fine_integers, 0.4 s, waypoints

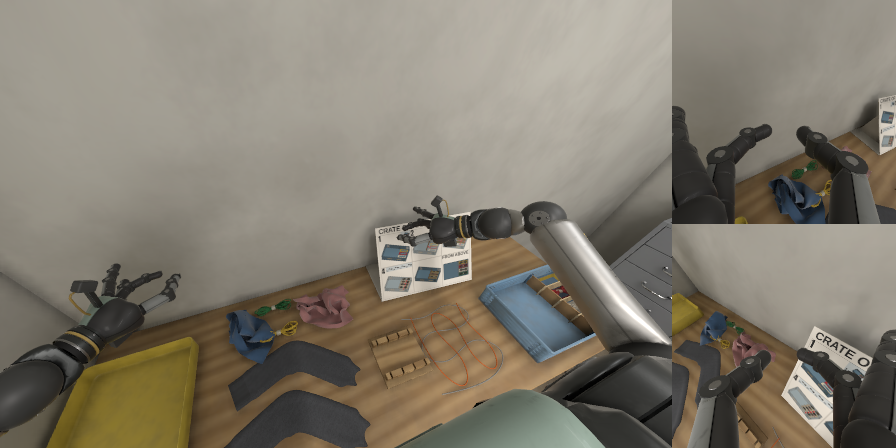R 546 -401 356, 66 54 -52, 64 -77 0, 29, tips 0 -24 145, 23 103 129, 0 23 147, -23 102 129. L 555 235 399, 85 -48 -21, -49 -87 0, 28, tips 0 24 145, 23 -103 129, 0 -22 147, -23 -102 129. Base. Camera 133 -31 817, 73 -25 -64, -33 -94 0
54633,-40069,35601,-23360,-8380,-13118,2906,0,-2416,14495,2303,10278,12907,0,2260,14695,-2303,10243,12937,55526,23469,39880,21484,-5576,17407,2770,0,2377,14511,2303,-10280,12864,0,-2163,14661,-2303,-10220,12936,0,0,0

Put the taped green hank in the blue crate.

54629,-25982,29138,-24589,-8979,-11776,5180,0,-3598,14499,2303,10282,12928,0,3359,14698,-2303,10199,12982,55554,23656,39833,21474,-5565,17410,2766,0,2415,14508,2303,-10287,12856,0,-2150,14660,-2303,-10226,12930,-9,-12,-2
